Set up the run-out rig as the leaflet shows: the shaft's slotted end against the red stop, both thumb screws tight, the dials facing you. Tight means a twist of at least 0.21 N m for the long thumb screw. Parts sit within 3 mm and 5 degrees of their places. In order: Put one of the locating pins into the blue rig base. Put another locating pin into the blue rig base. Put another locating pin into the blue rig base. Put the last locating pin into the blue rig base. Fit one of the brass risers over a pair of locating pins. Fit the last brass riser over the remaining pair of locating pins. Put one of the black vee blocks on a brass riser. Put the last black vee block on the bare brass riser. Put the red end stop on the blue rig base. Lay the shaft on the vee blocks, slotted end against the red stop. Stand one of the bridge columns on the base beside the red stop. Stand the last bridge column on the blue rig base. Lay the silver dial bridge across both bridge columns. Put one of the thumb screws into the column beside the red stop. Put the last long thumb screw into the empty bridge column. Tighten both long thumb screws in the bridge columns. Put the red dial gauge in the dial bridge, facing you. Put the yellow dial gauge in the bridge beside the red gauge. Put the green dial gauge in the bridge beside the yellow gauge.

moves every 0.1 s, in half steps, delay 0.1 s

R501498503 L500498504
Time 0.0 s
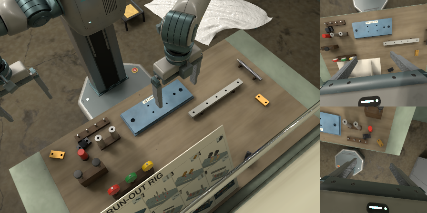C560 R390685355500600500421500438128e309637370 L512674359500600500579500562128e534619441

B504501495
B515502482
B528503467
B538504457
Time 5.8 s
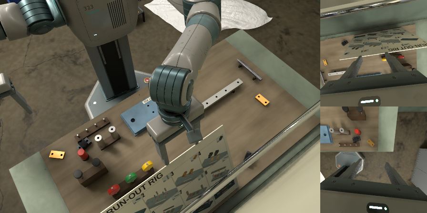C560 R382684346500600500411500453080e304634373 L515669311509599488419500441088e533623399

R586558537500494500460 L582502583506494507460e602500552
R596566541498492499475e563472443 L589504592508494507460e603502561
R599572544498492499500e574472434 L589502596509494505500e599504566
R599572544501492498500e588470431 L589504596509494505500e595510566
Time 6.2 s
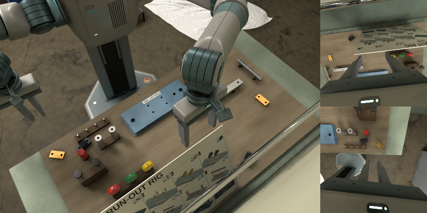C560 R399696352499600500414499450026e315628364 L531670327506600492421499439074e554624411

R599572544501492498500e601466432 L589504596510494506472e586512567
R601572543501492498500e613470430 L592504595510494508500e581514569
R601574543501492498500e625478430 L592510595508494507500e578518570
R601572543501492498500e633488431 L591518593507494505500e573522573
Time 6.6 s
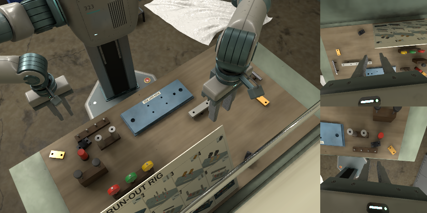C560 R417709360499600500416499446026e336622351 L547671344502600497423499436046e570626425

R597570543499494497500e636498436 L587538585507496505500e569532571
R591566541499494497500e635508444 L581558578
R579560534500494496500e615516456 L578574570
R561552525 L573582566
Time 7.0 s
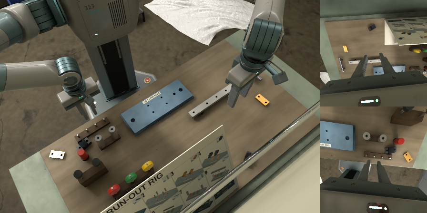C560 R434722367499600500418499442026e361622340 L563681358500600499425499434046e583632439

R537540516501498498500 L572582564
R516528508501498498500 L570582563
R505516504 L570584563
L570584563
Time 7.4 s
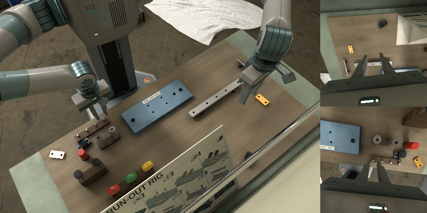C560 R439728369500600500419500441026e368625337 L576697369500600500425499434046e592642452

L572584564e529542565
L572584564
L572584564
L570584563
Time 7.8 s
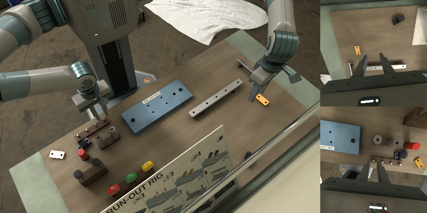C560 R439728369500600500419500441026e368626337 L590712381499600500425499434046e597650466

L569582561
L564576557
L553566546
L540556537e504520529
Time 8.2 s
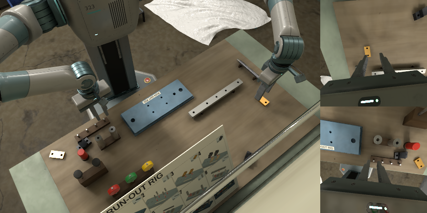C560 R439728369500600500419500441026e368626337 L602727391499600500425499434046e600657476

L524542522e501512513
L511528511
L500514504
hold
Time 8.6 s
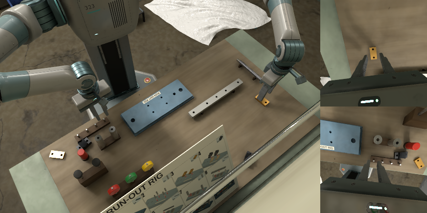C560 R439728369500600500419500441026e368626337 L605734394499600500425499434046e600659479

L497498501
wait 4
R496498500 L496498499
L494496498
L494496498
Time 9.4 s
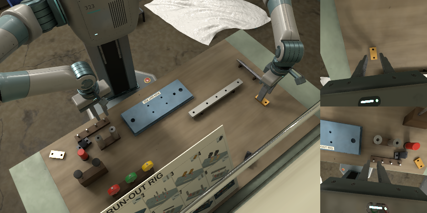C560 R439728369500600500419500441026e368626337 L605734393500600500425500434046e600659478

R497498501 L496496499
hold
hold
R499500502
R499512502
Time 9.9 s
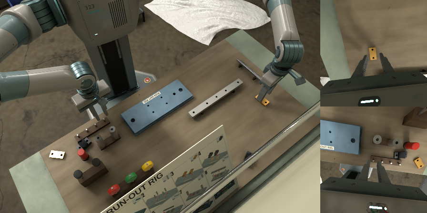C560 R439728369500600500419500441026e368625337 L605734393500600500425500434046e600659478

R499524502
R499538502
R499542502e519526490
R497538501
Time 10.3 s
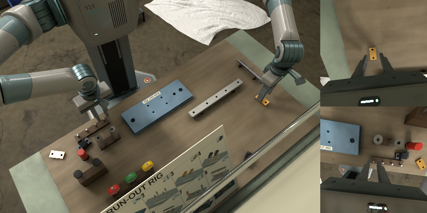C560 R439733369500600500419500441026e370630335 L605734393500600500425500434046e600659478

R497528501
R497516501
hold
hold
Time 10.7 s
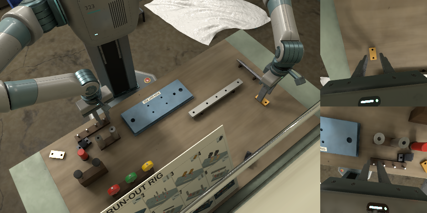C560 R439738369500600500419500441026e371632335 L605734393500600500425500434046e600659478

hold
R499498502500500500474
hold
hold
hold
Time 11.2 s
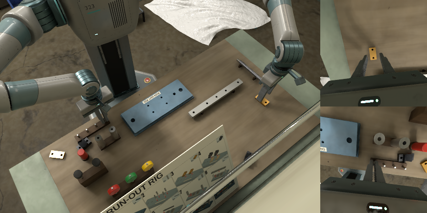C560 R439738369500600500419500441007e371632335 L605734393500600500425500434046e600659478

L497498501
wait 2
R497486501
R497472501
R501456503
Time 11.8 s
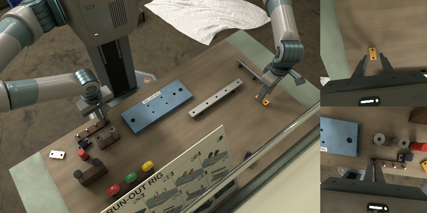C560 R439736369500600500419500441007e371631335 L605734393500600500425500434046e600659478

R507450505
R532458512
R560470521e577472501
R594484529e617478497
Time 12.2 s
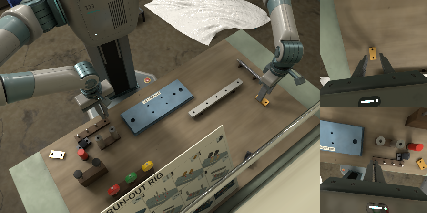C560 R444728371500600500419500441007e376625336 L605734393500600500425500434046e600659478

R613490535e634484502
R621494538e638492508
R622494540
R622494540
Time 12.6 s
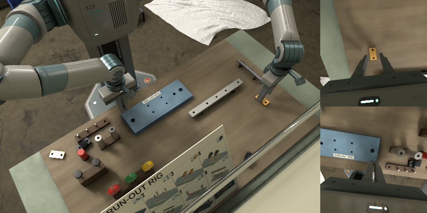C560 R466727377499600500419499441007e401622338 L605734393500600500425500434046e600659478

R620494539
R621494538e617510530
R619494537e613510535
R610494536e602510537
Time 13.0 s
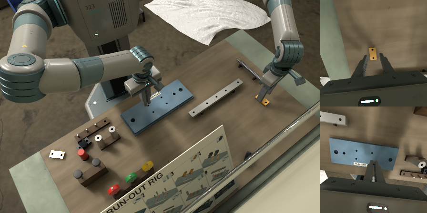C560 R488726384499600500419499441007e423624343 L605734393500600500425500434046e600659478

R595498532
R567510521499500497500
R540522513
R516526504
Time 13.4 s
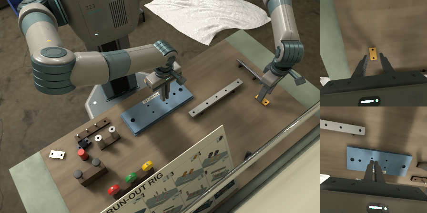C560 R503728388499600500419499441007e436627348 L605734393500600500425500434046e600659478

R504522501
R499514502
R497506501
hold
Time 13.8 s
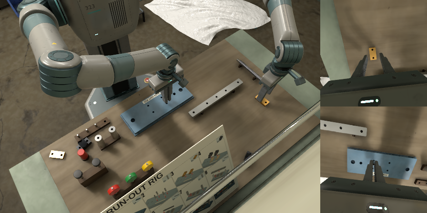C560 R504731389500600500419500441007e438629348 L605734393500600500425500434046e600659478

hold
hold
hold
R497498501
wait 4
R497500501
R497504501
R497506501
R497508501
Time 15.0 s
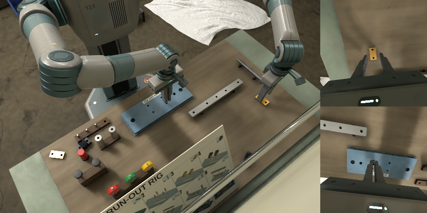C560 R504732389500600500419500441007e438629348 L605734393500600500425500434046e600659478

R498510499
R498510499
R497510501
R497510501
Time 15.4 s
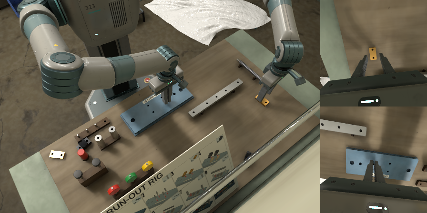C560 R504734388500600500419500441007e438631347 L605734393500600500425500434046e600659478

R497510501
R497508501
R497508501
R497506501
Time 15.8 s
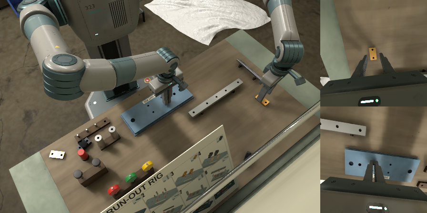C560 R503736388500600500419500441007e439632347 L605734393500600500425500434046e600659478

hold
hold
R497498501
hold
hold
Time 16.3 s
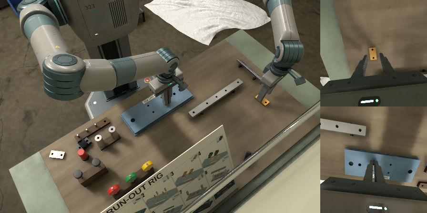C560 R504736388500600500419500441007e439632347 L605734393500600500425500434046e600659478

hold
hold
hold
R497498501500500500516
hold
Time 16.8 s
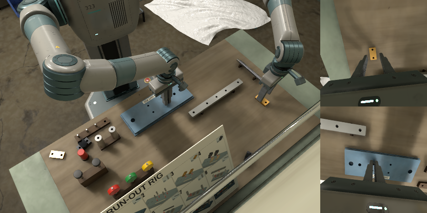C560 R503736388500600500419500441023e439632347 L605734393500600500425500434046e600659478

hold
hold
R497492501
R497480501
R492464499
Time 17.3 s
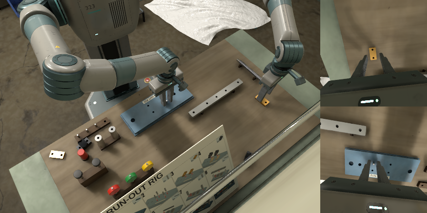C560 R503735389500600500419500441023e438631347 L605734393499600500425500434046e600659478

R481450495
R454454485
R422468474
R396486464e405484464
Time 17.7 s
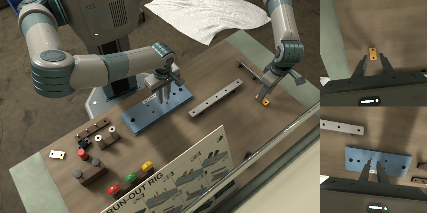C560 R497727386500600500419500441023e430626345 L605734393499600500425499434046e600659478

R383492459e393482466
R380496461500500500503
R380496461
R378496460
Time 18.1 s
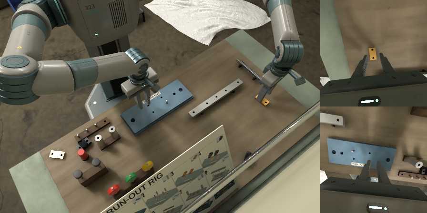C560 R475726379501600500419501441026e409623339 L605734393499600500425499434046e600659478

R378496460e372502481
R378494460e369498490
R378494460e365498500
R380494461
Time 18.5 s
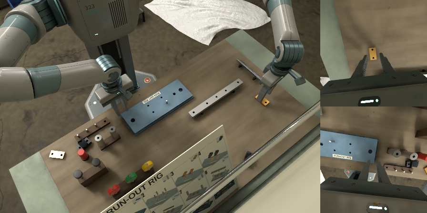C560 R453726371501600500419501441026e383623336 L605734393499600500425499434046e600659478

R386496461
R398498465
R415504472e399516517
R439508481
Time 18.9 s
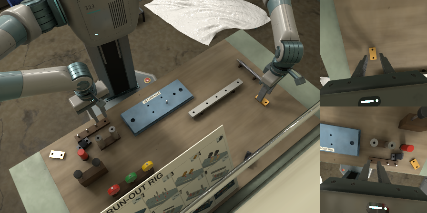C560 R434726364501600500419501441026e359626339 L605734393500600500425500434046e600659478

R468514490
R486514497
hold
R497502501
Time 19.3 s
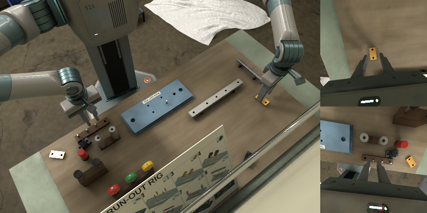C560 R430728363500600500419500441026e355628340 L605734393500600500425500434046e600659478

hold
hold
hold
hold
R499506502
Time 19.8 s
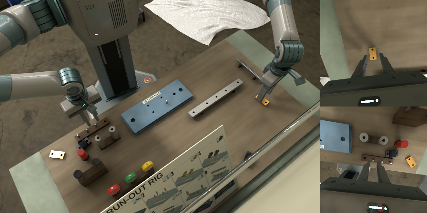C560 R430728363500600500419500441026e355628340 L605734393500600500425500434046e600659478

R499516502
R499526502
R499534502
R499536502
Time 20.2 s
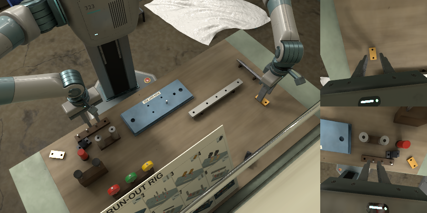C560 R431732363500600500419500441026e356631338 L605734393500600500425500434046e600659478

R499534502
R499526502
R497518501e510508495
R497510501
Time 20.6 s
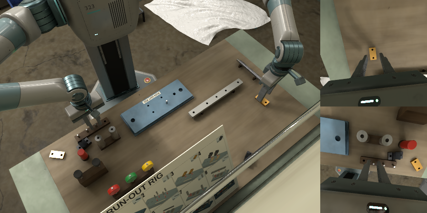C560 R431738363500600500419500441026e358635337 L605734393500600500425500434046e600659478

hold
hold
hold
R499498502500500500474
hold
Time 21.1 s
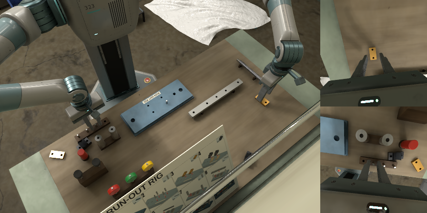C560 R431738363500600500419500441026e358635337 L605734393500600500425500434046e600659478

hold
hold
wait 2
R497486501
R497474501
